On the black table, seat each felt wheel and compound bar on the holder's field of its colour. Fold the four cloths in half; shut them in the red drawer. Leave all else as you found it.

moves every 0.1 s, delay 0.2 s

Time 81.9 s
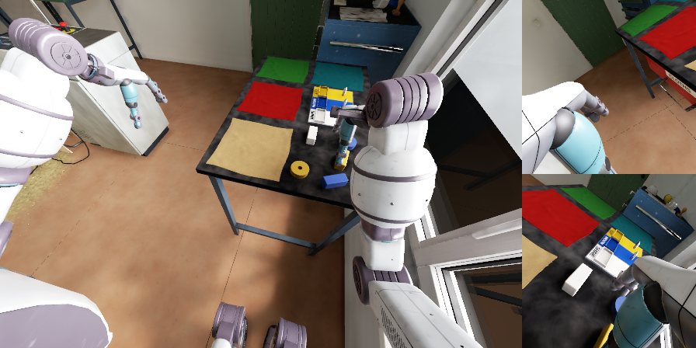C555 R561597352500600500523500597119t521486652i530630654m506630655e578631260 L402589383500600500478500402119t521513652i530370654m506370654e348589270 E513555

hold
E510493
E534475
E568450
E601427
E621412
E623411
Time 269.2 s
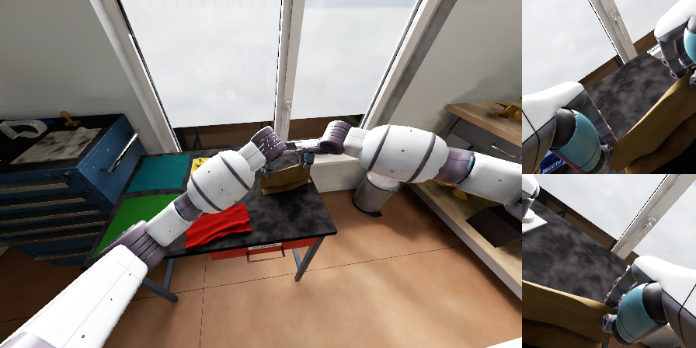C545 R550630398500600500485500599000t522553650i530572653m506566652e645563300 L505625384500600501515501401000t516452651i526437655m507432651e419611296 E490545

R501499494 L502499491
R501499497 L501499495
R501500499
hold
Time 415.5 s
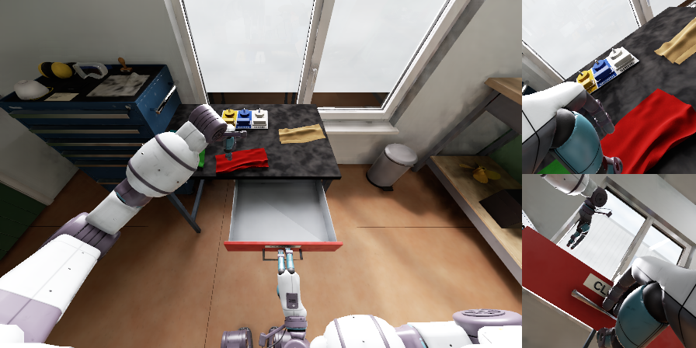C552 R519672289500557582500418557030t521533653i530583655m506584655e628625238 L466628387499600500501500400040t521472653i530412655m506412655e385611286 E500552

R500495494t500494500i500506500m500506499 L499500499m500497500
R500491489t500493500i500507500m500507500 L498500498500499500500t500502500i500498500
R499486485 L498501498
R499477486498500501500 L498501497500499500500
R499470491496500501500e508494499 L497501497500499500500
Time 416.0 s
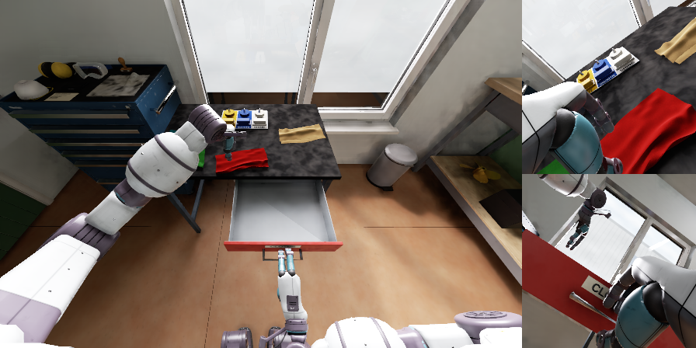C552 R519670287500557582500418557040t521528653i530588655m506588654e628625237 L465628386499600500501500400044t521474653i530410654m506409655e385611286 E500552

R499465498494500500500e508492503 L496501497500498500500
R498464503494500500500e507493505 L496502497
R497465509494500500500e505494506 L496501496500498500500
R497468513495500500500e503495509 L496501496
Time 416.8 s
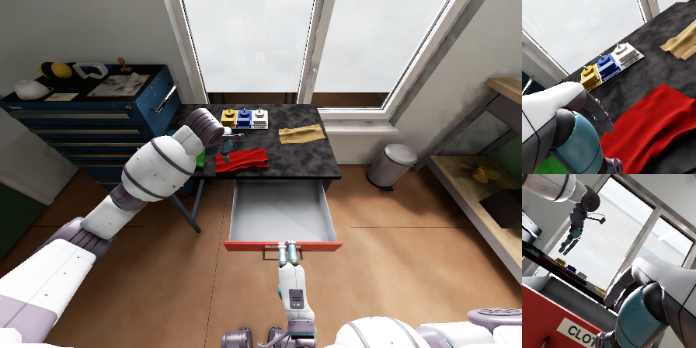C552 R518646288500569573500427569045t521526653i530590655m506591655e633620239 L463629384499600500506501400045t521474653i530409655m506409655e383612283 E500552

R495488530492499500500e499494522 L496502496500499500500
R495488530491499500500e498494523 L496501496500499500500
R495489530492499500500e497495523 L496501496500498500500
R496493523494499500500e498496518 L497501497
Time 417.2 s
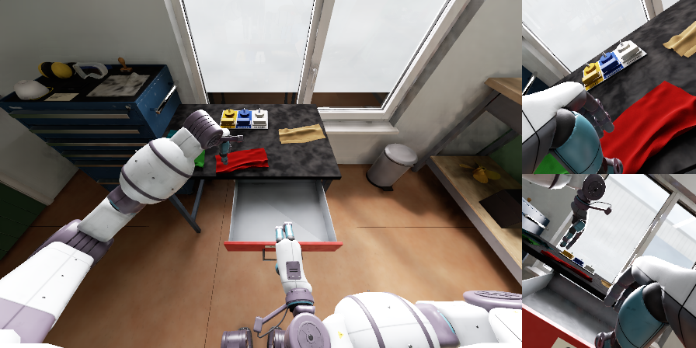C552 R516642299499578563498437578045t521526653i530590655m506591655e633618247 L461630382499600500508501400045t521474653i530409655m506409655e382612282 E500552

R498497511 L498501498
hold
hold
hold
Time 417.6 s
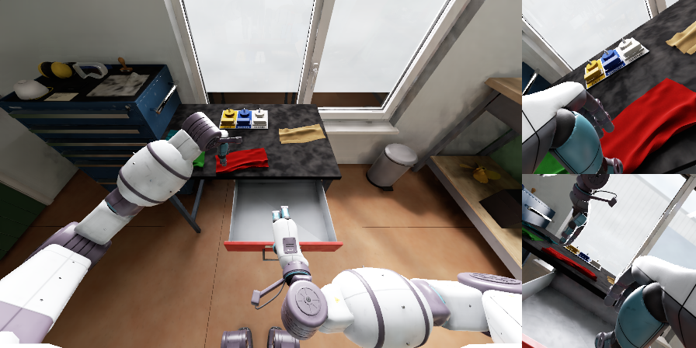C552 R514639307499583556497444583045t521526653i530590655m506591655e632617254 L460630381499600501510501400045t521474653i530409655m506409655e381613280 E500552

R500500503
R499499507 L499501500500499500500
R498498515498500500500 L498501499
R497498521497500500500 L498501498
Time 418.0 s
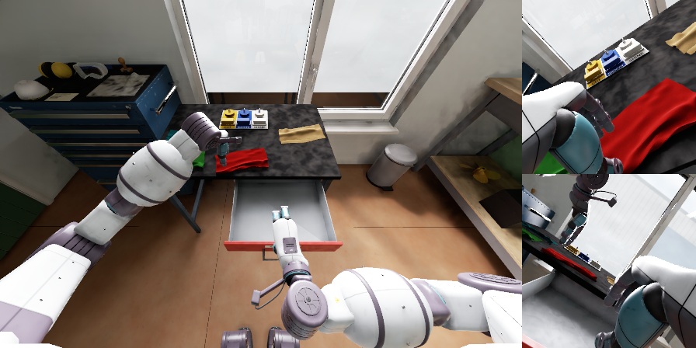C552 R514639308499583556497444583045t521526653i530590655m506591655e632617255 L460630381499600501509501400045t521474653i530409655m506409655e381613280 E500552

R497497530497499500500e498493520 L497502498499499500500
R496496536496499500500e497490524 L497503497
R495495540496499500500e496489526 L497503497500498500500
R495495540496499501500e495490524 L496502497
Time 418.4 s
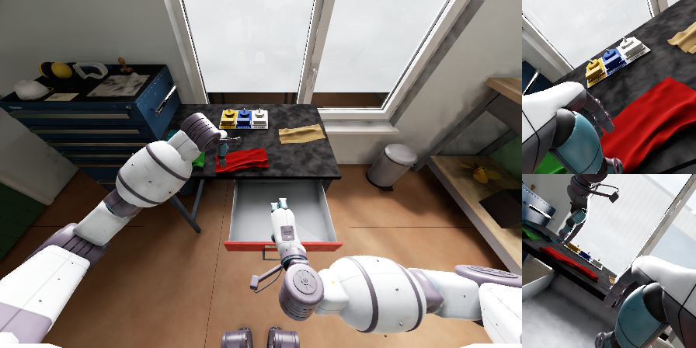C552 R513639316499585553497447585045t521526653i530590655m506591655e631615259 L459630380500600500511500401045t521474653i530409655m506409655e381613280 E500552

R495496539496499501500e496491523 L496503496500499499500
R496495540495499500500e495491522 L496502496500499499500
R495495539495499500500e494490522 L496502497500498500500
R495496537494499500500e493490522 L496503497
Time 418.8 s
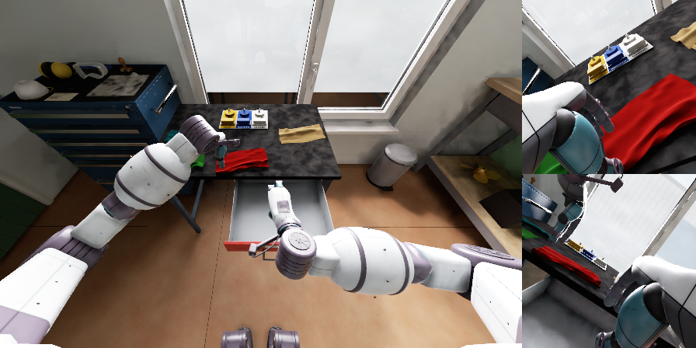C552 R511637332498588548496452588045t521526653i530590655m506591655e629611270 L457631379500600500513500401045t521474653i530409655m506409655e379613278 E500552

R495496534493498500500e493489522 L497503497499499500500
R495496532491497499500e493488522 L497504497499499500500
R494497531491497499500e493488522 L497504498500498500500
R494497531491498500500e491488522 L498505498
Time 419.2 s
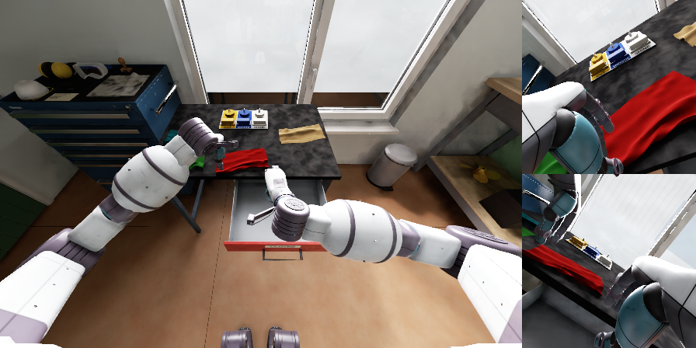C552 R509636347498592540494460591045t521526653i530590655m506591655e626607279 L456632377500600500515500401045t521474653i530409655m506409655e378614276 E500552

R494497531491498500500e491489522 L498506498
R494497531491497500500e490489522 L498506498
R494497532491497499500e489489522 L499506499
R495497531491498499500e488488521 L500505499
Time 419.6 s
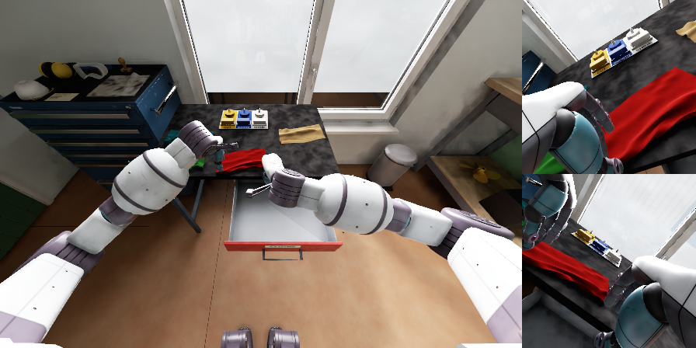C552 R506635359498596527491473596045t521526653i530590655m506591655e622603288 L455635377500600500517500401045t521474653i530409655m506409655e378614275 E500552

R495497530490498499500 L500505499
R494499528490497500500 L499506499
R494503529491498500500 L499507499
R494507530493499500500 L500507499
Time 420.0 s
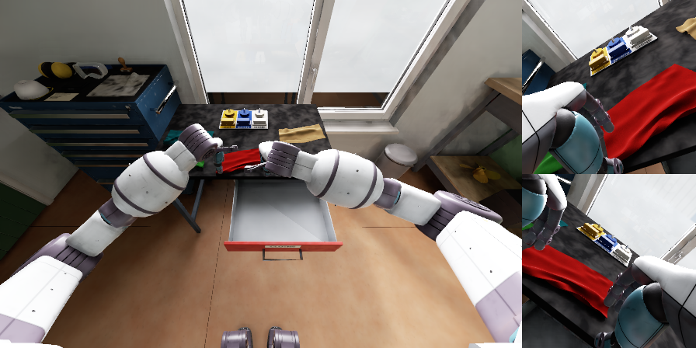C552 R504634371499599514487486598045t521526653i530590655m506591655e616598297 L454637376500600500517500401045t521474653i530409655m506409655e378615273 E500552

R495510526495499499500e486496513 L500506499
R496513520497499500500e489498509 L500504499
R498511513498500500500
R498507507 L500501500
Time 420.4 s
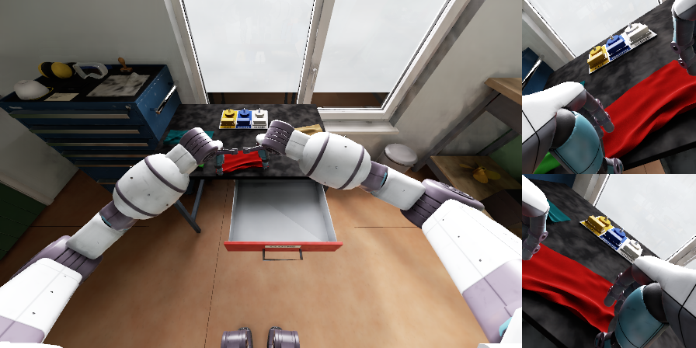C552 R501637382500600502484498599045t521526653i530590655m506591655e610596304 L454639376500600500517500401045t521474653i530409655m506409655e378616272 E500552

R499502503
hold
hold
hold
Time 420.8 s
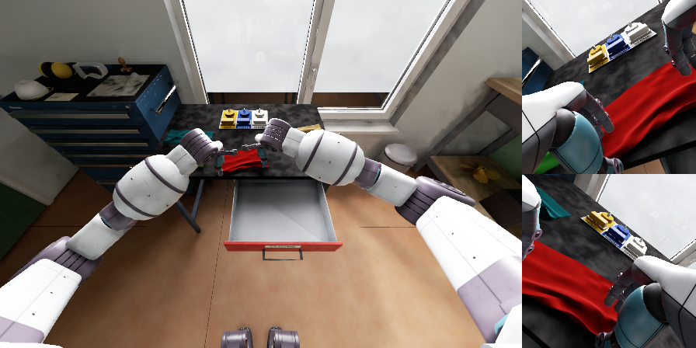C552 R500640386500600500484500599045t521526653i530590655m506591655e607596306 L454640376500600500517500401045t521474653i530409655m506409655e377616272 E500552

R500501500 L500501499
R500502500 L500502500
R500504500 L500504500
R500505500 L501505500
R500506500 L501506500
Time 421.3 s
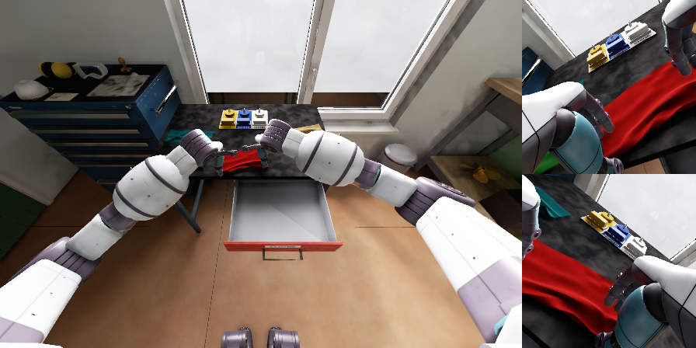C552 R500641386500600501484499599045t521526653i530590655m506591655e607596305 L454641376500600500517500401045t521474653i530409655m506409655e377616272 E500552

R499505500 L501506500
R499504500 L500505500
hold
R500501500
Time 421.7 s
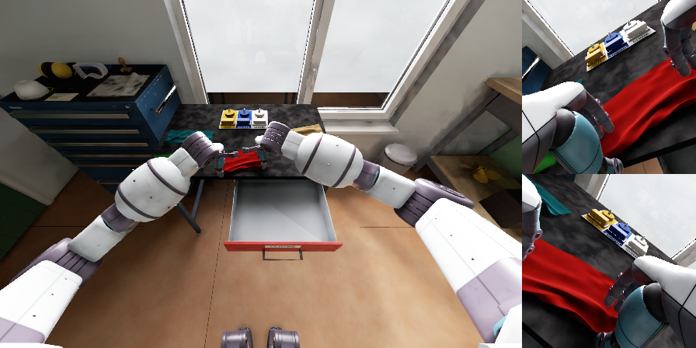C552 R500643386500600501484499599045t521526653i530590655m506591655e607597305 L454643376500600500516500401045t521474653i530409655m506409655e378617271 E500552

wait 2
R500502500 L500502500
R500504500 L500504500
R500505500 L500505500
R500505500 L500505500
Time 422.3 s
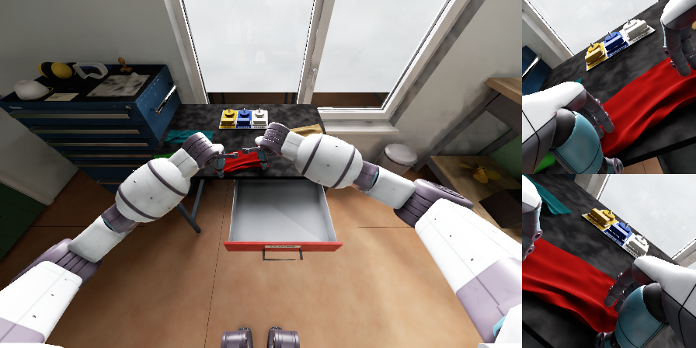C552 R500644386500600501484499599045t521526653i530590655m506591655e607597305 L454644376500600500517500401045t521474653i530409655m506409655e378617271 E500552

R500505500 L500505500
R500504500
R500503500 L500503499
hold
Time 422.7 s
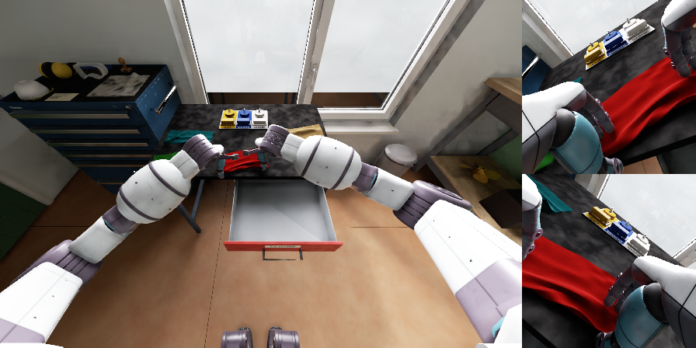C552 R500646386499600501484499599045t521526653i530590655m506591654e607598304 L454645376500600501517501401044t521474653i530410655m506410654e378617270 E500552

R500503500
L500502500
L500502501
R500503501 L500503503
Ri500501500 L499502504
R500502502 L499502506i500499500
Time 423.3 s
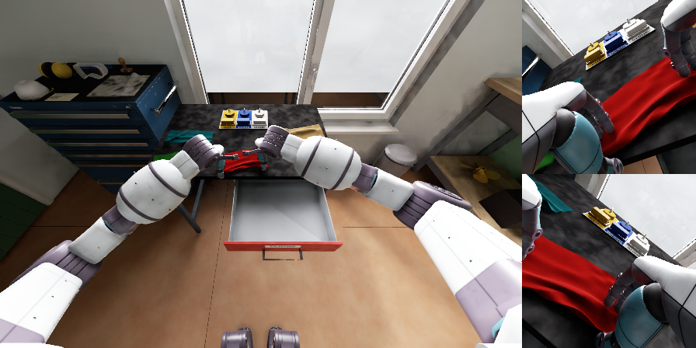C552 R500646387499600501484499599044t521526653i530590655m506591654e607599304 L454645376500600501517501401045t521474653i530409655m506409654e378617270 E500552

L499502507
R500502502 L499502507
R500503502m500502501 L499502506i500497500m500498501
R500502502 L499502506
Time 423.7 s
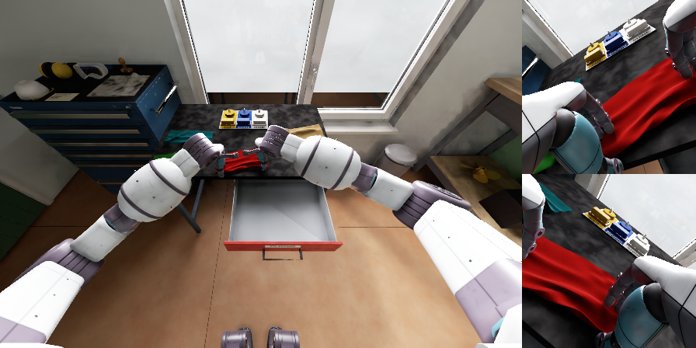C552 R500646387500600501484499599044t521526653i530590654m506589654e607598304 L454645378500600500516500401043t521474653i530411654m506410654e379617271 E500552

R500502502t500503500i500497500m500498500 L498502506t500497500i500503500m500502500
R500503504t500504500i500496500m500496500 L498502505t500495500m500504500
R499503504t500504500i500496500 L499502505
R499502504t500504500i500496500m500497501 L499502504t500496500i500504500m500504500
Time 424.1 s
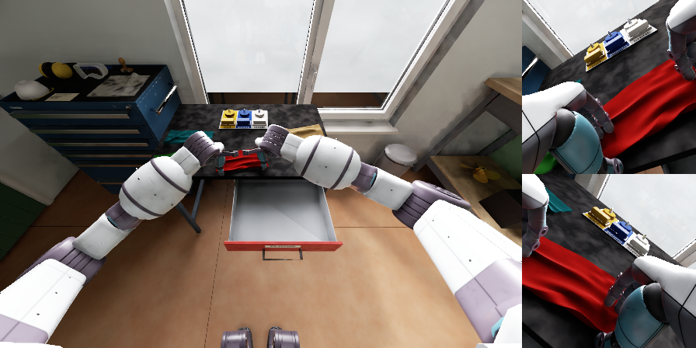C552 R500646387500600501484499599043t521526653i530590654m506588654e606598305 L454645380500600500517500401043t521474653i530411654m506412654e379617273 E500552

R499502504i500496500m500497501 L499502504t500497501i500503501m500503501
R500503504t500504500m500497501 L499502504t500497501i500503501m500503501
R500503504t500504500i500496500m500496500 L499502504t500496500i500504500m500504501
R499502504t500505500i500497500m500496500 L499503504t500494499i500505500m500504500
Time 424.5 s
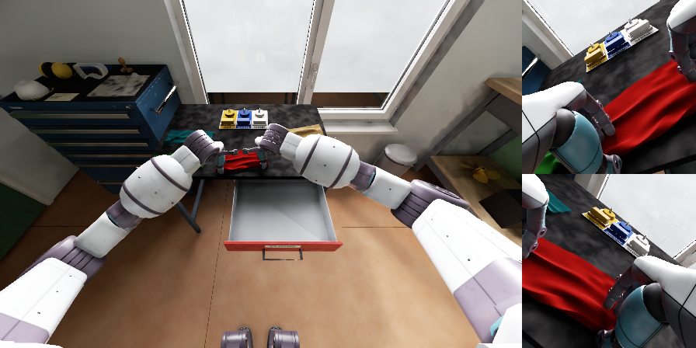C552 R500646389500600501484499599033t521530653i530584654m506582654e605598305 L454645381500600500516500401032t521469653i530417654m506417654e380617273 E500552

R499502504t500505500i500497501m500496501 L499503504t500494499i500505500m500504500
R499503504t500506500i500497501m500496501 L499503504t500495500i500504500m500504500
R500503504t500506500i500496501m500496501 L499503504i500504500m500504500
R500502504t500505500i500495500m500496500 L499502503t500497500i500504500m500504500
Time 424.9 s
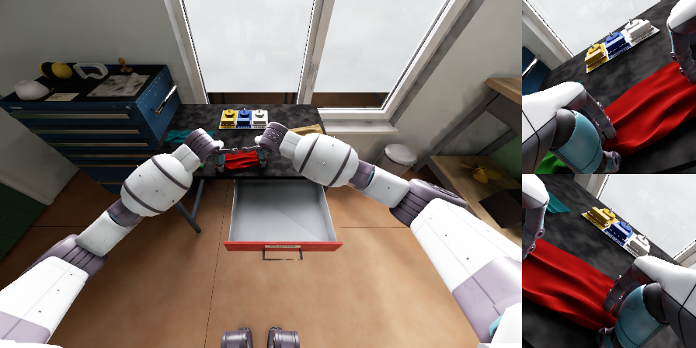C552 R499646390500600501484499599026t521532653i530579654m506577654e605598306 L453645383500600500516500401020t521463653i530423654m506423654e380617274 E500552

R500503504t500505500i500495500m500495500 L499502503t500496500i500504501m500503501
R499503504t500505500i500494500m500495500 L499503504t500495500i500504500m500503501
R499502504t500505500i500495500 L499503504i500505500m500504501
R500502504t500506500i500495500m500496501 L499503504t500495500i500505500m500504500
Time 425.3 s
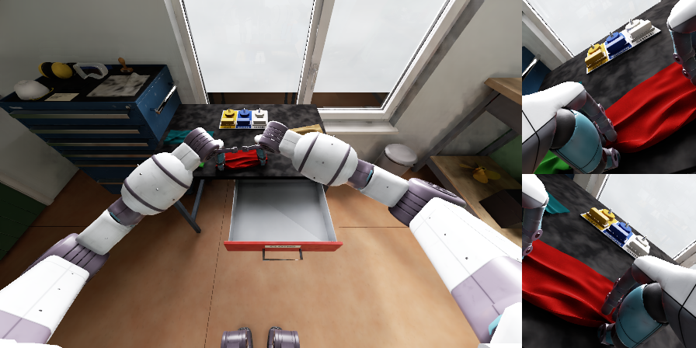C552 R499646392499600501484499599013t521539653i530572655m506571654e604598306 L453645384500600500516500401011t522459653i530428654m506428654e380617274 E500552

R500503503t500506500i500494500m500496501 Lt500495500m500504500
Rt500507499i500495500m500496500 Lt500495500i500505500m500504500
R500503501t500509499i500494499m500495500 L500502501t500498499i500505499m500504500
R500502501t500506498i500497499m500499499 Li500505499m500505500
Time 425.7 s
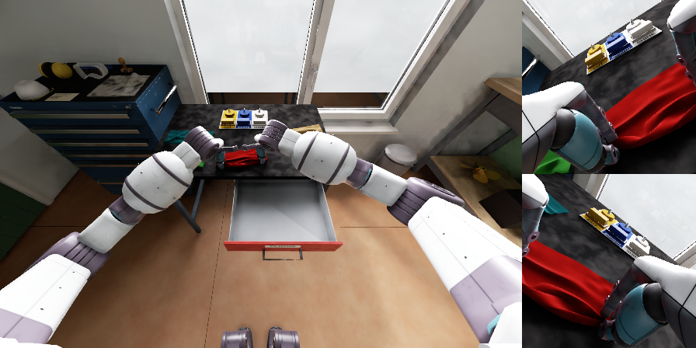C552 R499646393499600501484499599004t521542654i530567655m506566655e603598307 L453645385500600500516500401002t522456654i530434655m506433654e381617275 E500552

Rt501511497i500494498m500497499 Lt500495499i500503500m500501500
Rt501516495i499491497m500496498 Lt500490498i500503499m500501499
Rt501518495i499490496m500495498 L500503500t501485496i499506497m500502498
Rt501517495 Lt501482495i499509497m500504498
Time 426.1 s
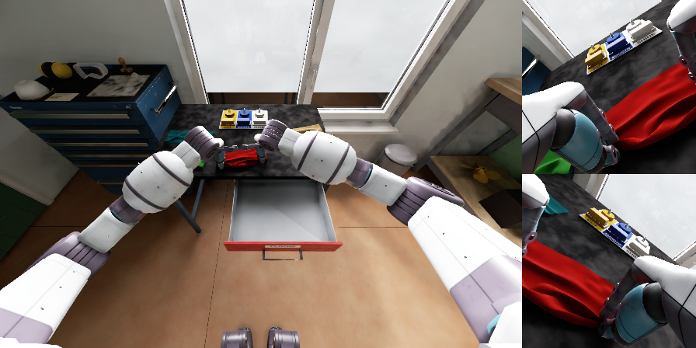C552 R499645393500600501484499599001t521543654i530564655m506565655e603598307 L453645386500600500516500401000t521457654i530437655m506436655e381616275 E500552

hold
hold
hold
Lm500504498
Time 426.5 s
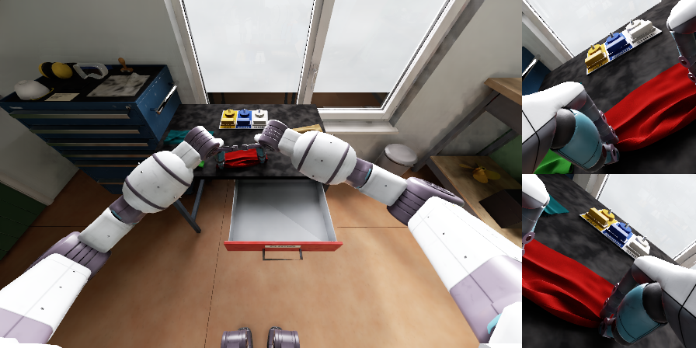C552 R499645393500600501484499599000t521544654i529564655m506563654e603598307 L453645386500600500516500401000t521456654i529437655m506436654e381617276 E500552

L499503501
R500500501 L499501501
R500497501 L499498502500501500500
R500493501500501500500 L499494502
R500488501 L500489502500501500500t502483495i500510496
R501484500500502499500 L500485502500502500500
R502482499 L501482503500502500500
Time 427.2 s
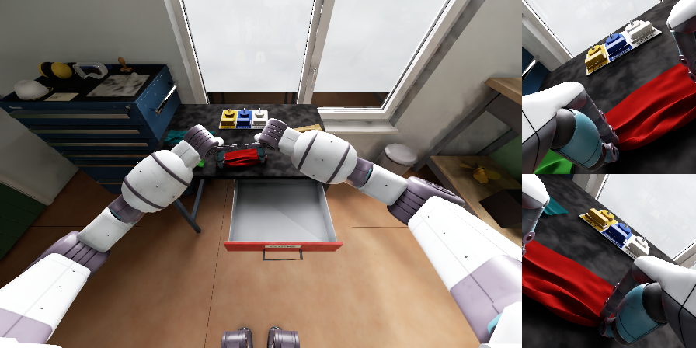C552 R499644393500600500485500599000t521545654i529564655m506563654e603597307 L453644385500600500516500401000t521454654i529436655m506437654e381616275 E500552

R501481498499501500500 L501482502500502500500
R502482498499502500500 L502482502500502500500
R503482497500503500500e502492504 L502482502500503500500
R503482496500504500500 L503482501500503500500
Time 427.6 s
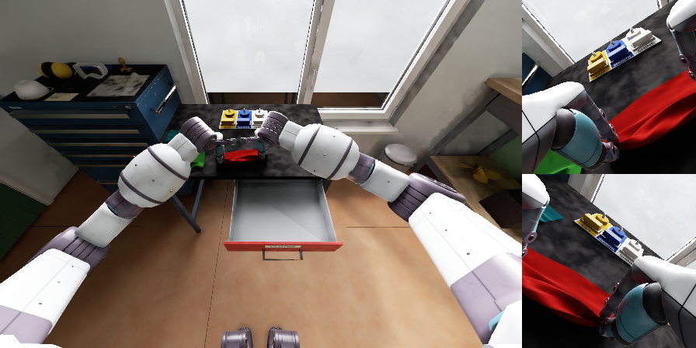C552 R500637392500600500487500599000t521545654i529564655m506563654e604595308 L453637386500600500513500401000t521453654i530435655m506437654e381614278 E500552

R504482496500504500500 L503482500499504500500
R504483495499504499500 L504483500499504500500
R505484495499503499500 L504483501500504500500
R504483495500503500500 L504483501500504500500
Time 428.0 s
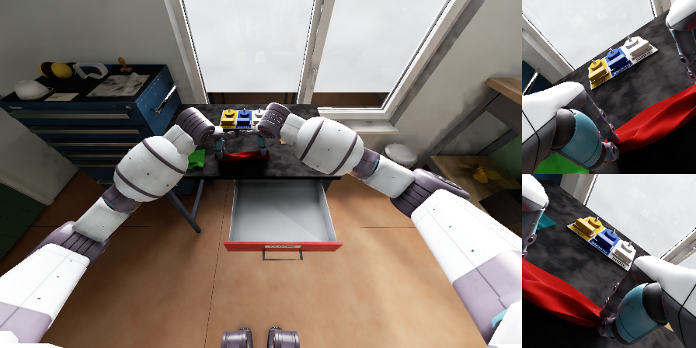C552 R501629391500600500492500600000t521545654i529564655m506563654e604593309 L454629387500600500509500400000t522453654i531435655m506437654e380612281 E500552

R504483495500503500500 L504482501500503500500e498491509
R503484495500503500500 L504483500500503500500
R503487496500503500500 L503487500500503500500
R503491497 L502491500
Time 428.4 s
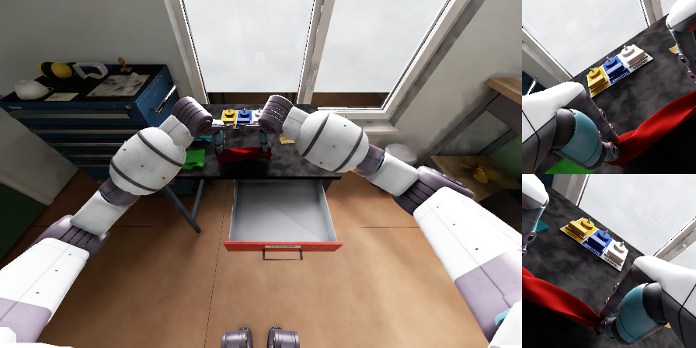C552 R503622389500600500496500600000t521545654i529564655m506563654e605591310 L456622387500600500503500400000t522453654i531435655m506437654e380608284 E500552

R501494498 L501494500
R500497499499501499500e500495503 L501497500499501500500
hold
L500500501500500500500
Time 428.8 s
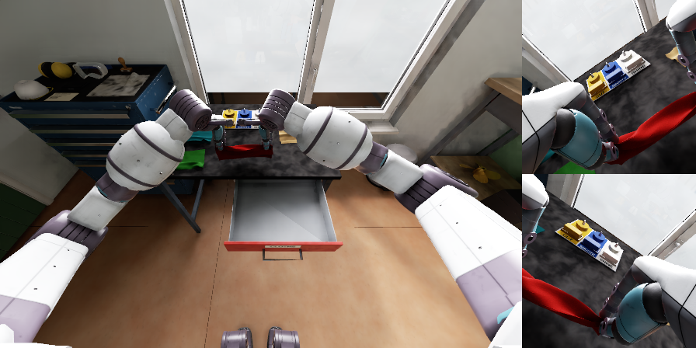C552 R504618388500600500499500600000t521545654i529564655m506563654e606590310 L457618387500600500501500400000t522453654i531435655m506437654e380607286 E500552

L500501500
hold
hold
hold
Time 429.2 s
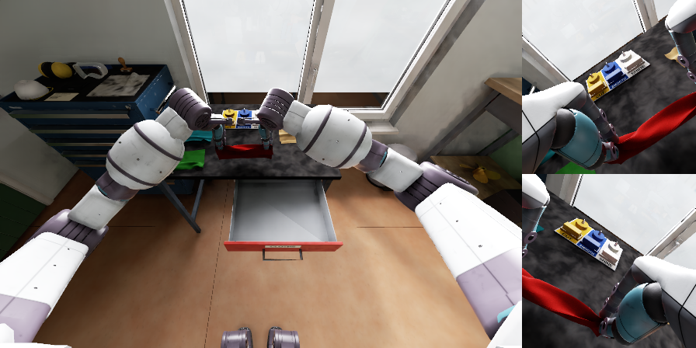C552 R504618387501600500500500600000t521545654i529564655m506563654e606589311 L457617387500600499500499400000t522453654i531435655m506437654e380606286 E500552

R500500500
hold
hold
hold
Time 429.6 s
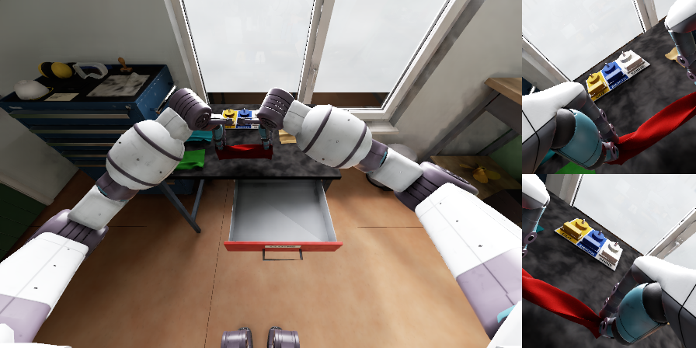C552 R504618388501600500500500600000t521545654i529564655m506563654e606589311 L457617387500600500500500400000t522453654i531435655m506437654e380607286 E500552

hold
hold
hold
hold
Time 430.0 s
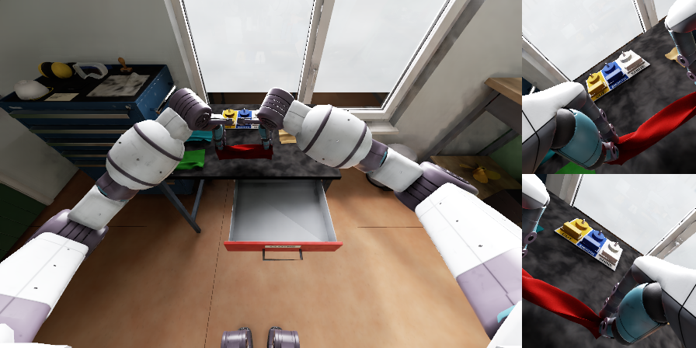C552 R504618388501600500500500600000t521545654i529564655m506563654e606589311 L457617387500600500500500400000t522453654i531435655m506437654e380607286 E500552

hold
hold
R501500498 L501500498
R502500496 L502500496
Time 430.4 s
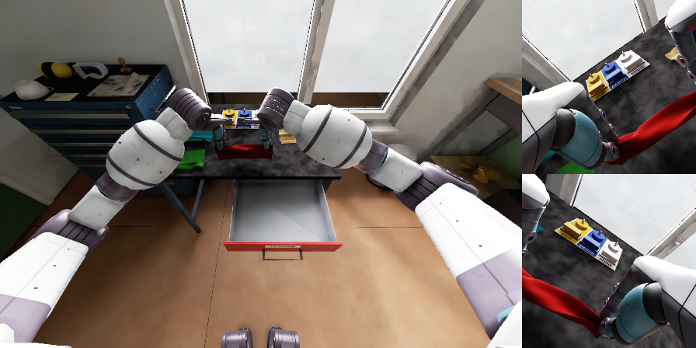C552 R504618388501600500500500600000t521545654i529564655m506563654e606589311 L457617387500600500500500400000t522453654i531435655m506437654e380607286 E500552

R505500492500500501500 L505500492
R507500488 L507500488499500500500
R510501483499500500500 L510501483
R512500479 L512500479499500500500
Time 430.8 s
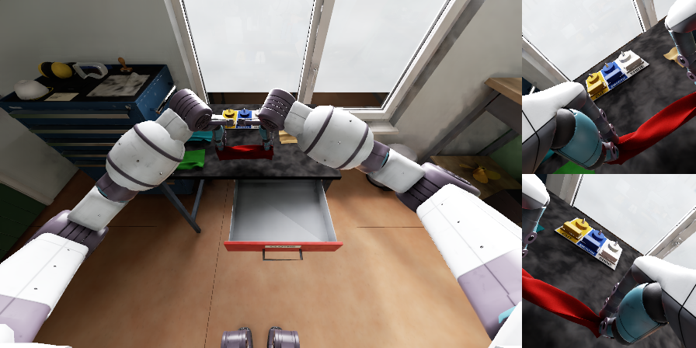C552 R505618386500600500500500600000t521545654i529564655m506563654e607589310 L458617386500600500500500400000t522453654i531435655m506437654e380607286 E500552

R513500478498500500500 L513500477499500500500
R513500477 L513500477498500500500
R513501478498500500500e517498489 L514501478
R513501478 L513501478498500500500
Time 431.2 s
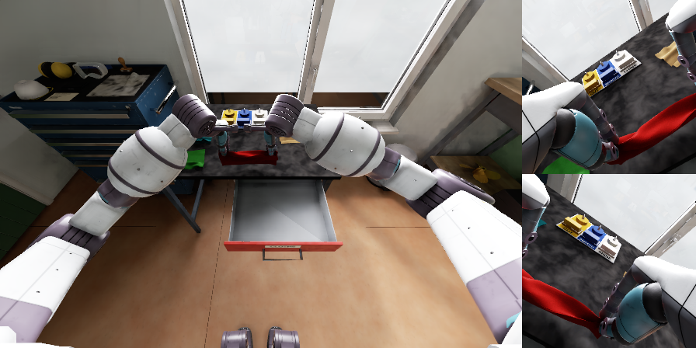C552 R509618378500600499500501600000t521545654i529564655m506563654e613590306 L462618378500600499500499400000t522453654i531435655m506437654e381609284 E500552

R513501478498500500500 L513500478
R513502477 L513501478498500501500
R513503478498500500500 L514503479
R514505479498500500500 L514504479498500500500
